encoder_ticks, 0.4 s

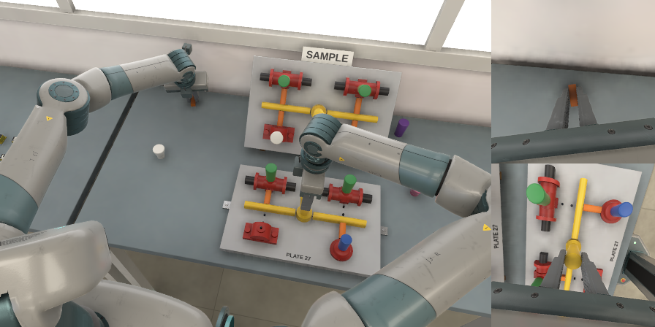R joints 96 54 -101 123 -90 83 -20, 502 -265 107, 0 0 -100, -100 1 0, 32. L joints 88 11 -112 49 82 -57 59, 880 149 17, 40 9 -91, 22 -98 0, 15. Torso joints 719. Base. Camera 14 -218 964, 55 12 -83, 18 -98 -2
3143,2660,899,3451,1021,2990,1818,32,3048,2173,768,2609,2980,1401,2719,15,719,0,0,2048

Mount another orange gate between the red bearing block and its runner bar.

3140,2660,898,3452,1018,2988,1820,45,3047,2173,768,2609,2980,1401,2719,0,719,0,0,2048
